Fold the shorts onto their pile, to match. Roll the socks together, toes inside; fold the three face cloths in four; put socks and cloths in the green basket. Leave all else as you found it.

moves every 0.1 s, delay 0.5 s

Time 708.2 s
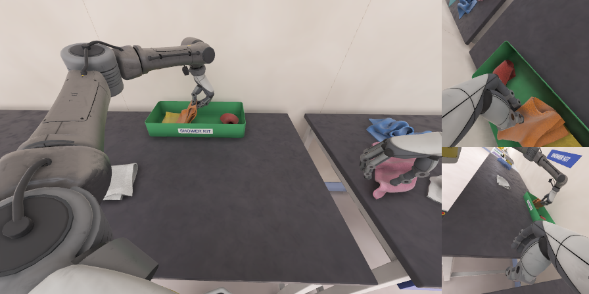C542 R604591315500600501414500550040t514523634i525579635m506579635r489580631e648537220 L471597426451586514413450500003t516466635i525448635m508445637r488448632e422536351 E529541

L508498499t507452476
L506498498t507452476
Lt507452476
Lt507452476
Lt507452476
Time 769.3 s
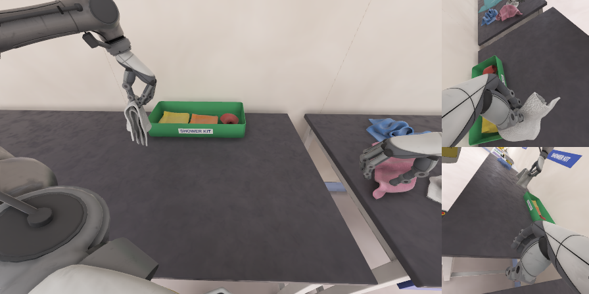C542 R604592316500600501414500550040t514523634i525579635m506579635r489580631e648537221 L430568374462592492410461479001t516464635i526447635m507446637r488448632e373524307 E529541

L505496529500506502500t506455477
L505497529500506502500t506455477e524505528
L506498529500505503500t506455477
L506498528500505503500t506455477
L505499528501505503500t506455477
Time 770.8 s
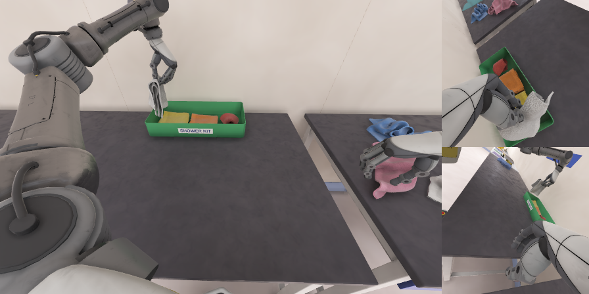C542 R604591315500600501414500550040t514523634i525579635m506579635r489580631e648537220 L436566419453588499412453499001t516464635i526447635m507446637r488448632e406533343 E529541

L502522507t506455477
L501523504t506455477
L501519501t506455477
L501511499t506455477
L501504498t506455477
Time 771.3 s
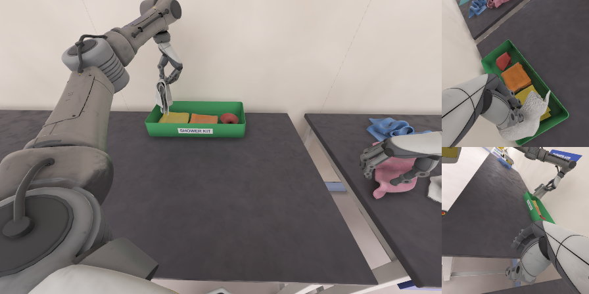C542 R603591315500600501414500550040t514523634i525579635m506579635r489580631e648537220 L438571430450587500413450502001t516464635i526447635m507447637r488448632e424535351 E529541

Lt506455477
Lt506455477
Lt506455477
Lt506455477
Lt506455477
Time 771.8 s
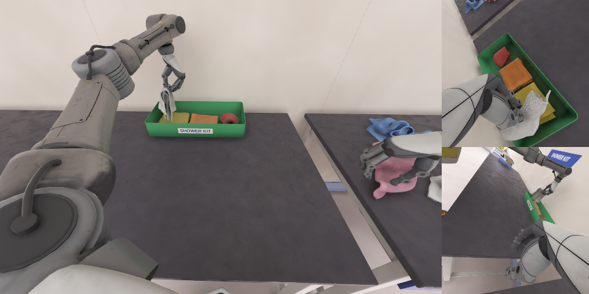C542 R604591315500600501414500550040t514523634i525579635m506579635r489580631e648537220 L439582433450587501413450502001t516464635i526448635m507447637r488448632e426540353 E529541

L500499497t506455477e504497501
Lt506455477
L500498497t506455477
Lt506455477
Lt506455477
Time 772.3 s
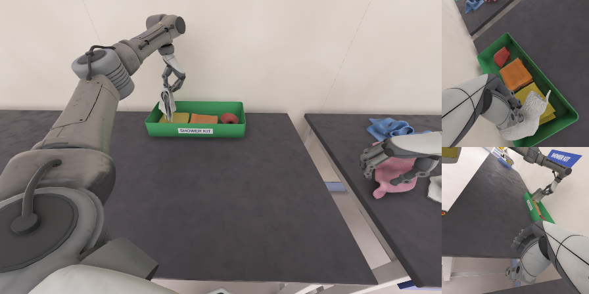C542 R604591315500600501414500550040t514523634i525579635m506579635r489580631e648537220 L439582433450587501413450502001t516464635i526448635m507447637r488448632e426540353 E529541

Lt506455477
Lt506455477
Lt506455477
Lt506455477
Lt506455477
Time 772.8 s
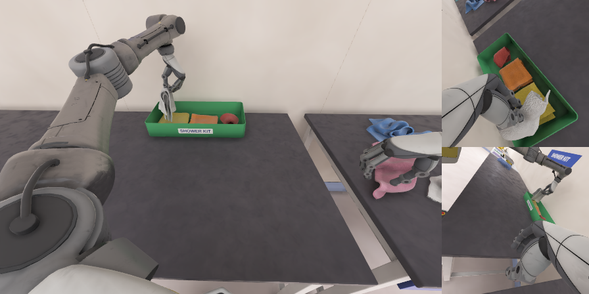C542 R604591315500600501414500550040t514523634i525579635m506579635r489580631e648537220 L438582433450587501413450502001t516464635i526448635m507447637r488448632e425539352 E529541

L501502498t506455477
L502506499t506455477
L504509499t506455477
L507510499t506455477
L511509499t506455477
L514506499t506455477
L516504499t506455477
L518504498t506455477
L517506497t506455477
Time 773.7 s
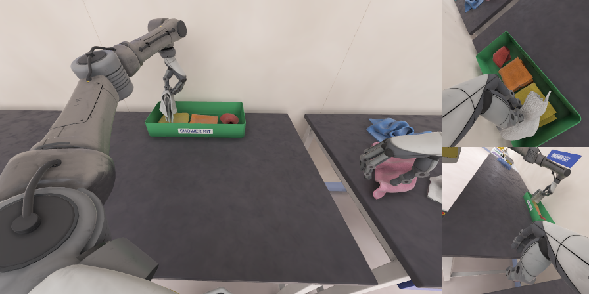C542 R604591315500600501414500550040t514523634i525579635m506579635r489580631e648537220 L440585433450587501413450502001t516464635i526448635m507447637r488448632e425540353 E529541

L516507497t506455477
L514508497t506455477
L514508498t506455477
L513509498t506455477
L513510497t506455477
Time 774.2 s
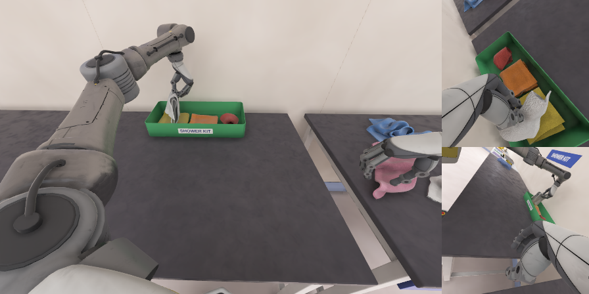C542 R604591315500600501414500550040t514523634i525579635m506579635r489580631e648537220 L447588434450587501413450502001t516464635i526448635m507447637r488448632e428543354 E529541

L511511497500500499500t506455477
L510510498t506455477
L508508498t506455477
L506506498t506455477
L503503498500500499500t506455477
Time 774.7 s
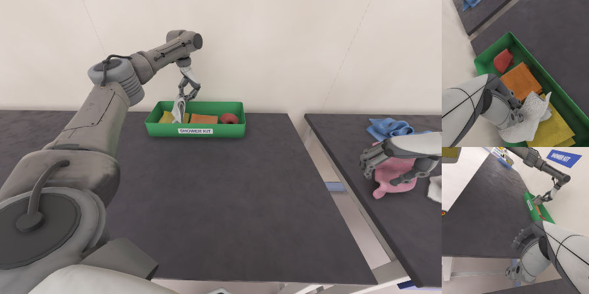C542 R603591315500600501414500550040t514523634i525579635m506579635r489580631e648537220 L455594433450587501413450502001t516464635i526447635m507447637r488448632e430545355 E529541

L501501498t506455477
Lt506455477
Lt506455477
Lt506455477
L502501498t506455477
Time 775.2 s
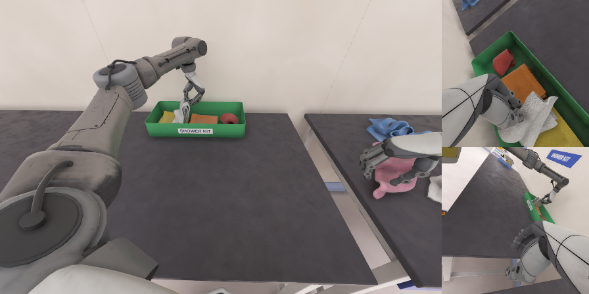C542 R603591315500600501414500550040t514523634i525579635m506579635r489580631e648537220 L459599433451587501413451501001t516464635i526447635m507446637r488448632e432548355 E529541

L504504498500501499500t506455477
L507509498500501498500t506455477
L509512498500500497500t506455477
L510513497500500497500t506455477
L510513497500501496500t506455477
Re500502503 L510514498500501495500t506455477e504506501
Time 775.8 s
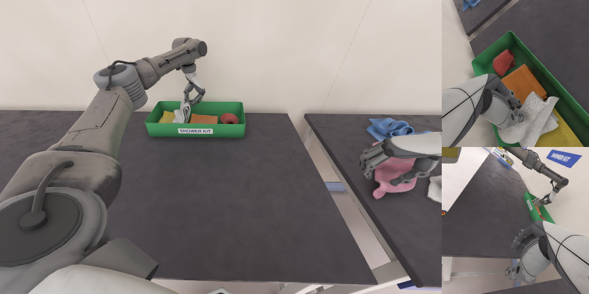C542 R604591315500600501414500550040t514523634i525579635m506579635r489580631e648537220 L460600433452587501413452501001t516464635i526447635m507446637r488448632e432549355 E529541

L509515498500500494500t506455477
L509513498500500493500t506455477
L508513498500500492500t506455477
L506510498500500492500t506455477
L503507498500500494500t506456477
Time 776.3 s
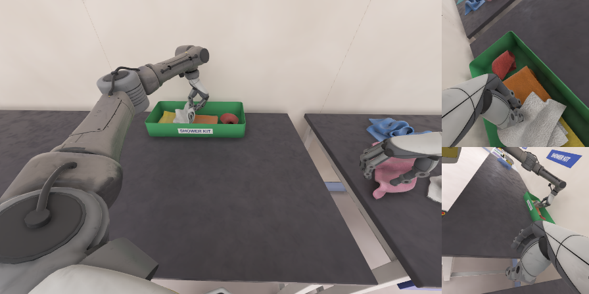C542 R603591315500600501414500550040t514523634i525579635m506579635r489580631e648537220 L464606433456590501410456502001t516464635i526447635m507446637r488448632e432552355 E529541

L501504498500500496500t506456477
L501501498t506456477
Lt506456477
Lt506456477
Lt506456478
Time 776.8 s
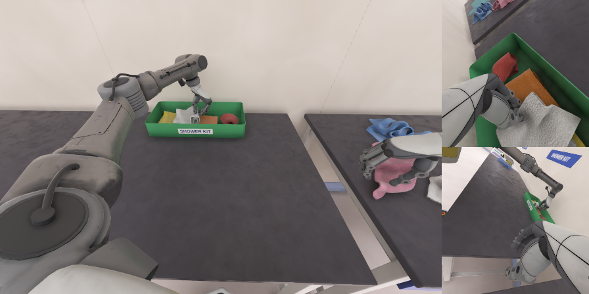C542 R603592315500600501414500550040t514523634i525579635m506579635r489580631e648537220 L469614433468595501405468502001t516463634i526447635m507446637r488448632e430556355 E529541

Lt505462482i494520490m499511492r500497500
L500499499500500499500t501483493i498501498m500496497r500491500
Lt498508500i501481501m499482499r500479501
Lt497516500i501476500m499478499r501478500
L501499498t497520500i499477498m498479498
L501498498i498486499m499488500r500490499
L502498499t499504500i499496500m500496500
